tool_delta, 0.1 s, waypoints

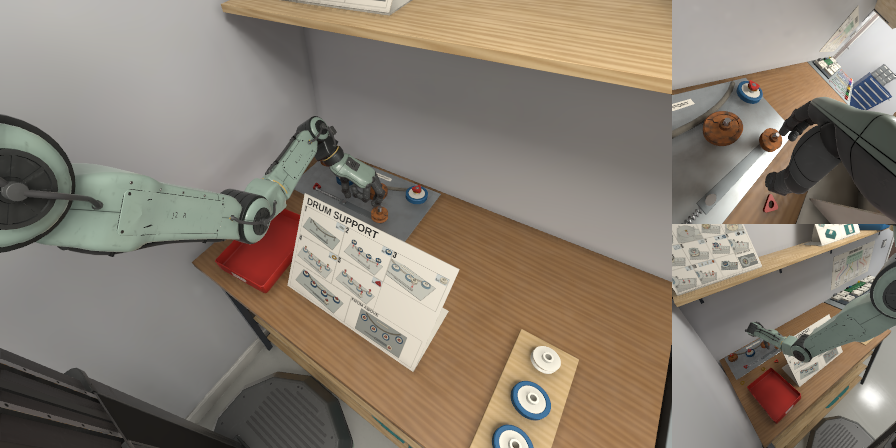R 2 741 741, -1 100 0, 93 1 -36, 70, tips 19 12 149, 30 101 150, 8 102 150, -13 48 79. Base. Camera 855, -8 76 65, 99 10 0

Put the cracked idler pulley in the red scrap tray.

R506541501499500500492t501507500i500496500m500498500r500500498 B499500500
